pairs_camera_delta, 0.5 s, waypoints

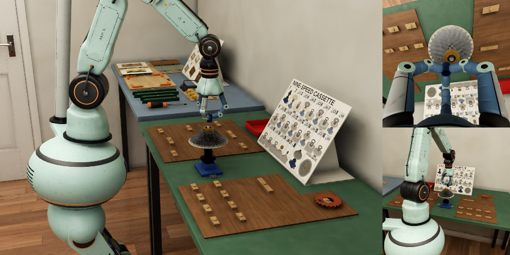R 64 -32 1646, 1 94 33, 42 -31 85, 14, tips 0 -15 132, 13 7 132, -13 7 132. Base. Camera 718, -1 -94 -33

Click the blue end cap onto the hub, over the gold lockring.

position x=-4 y=+10 z=+17 rotation rx=+0.5 ry=-0.1 rz=+0.2 grip=-14 thumb thumb_x=+0 thumb_y=+4 thumb_z=-3 index index_x=-6 index_y=-3 index_z=-4 middle middle_x=+5 middle_y=-4 middle_z=-3
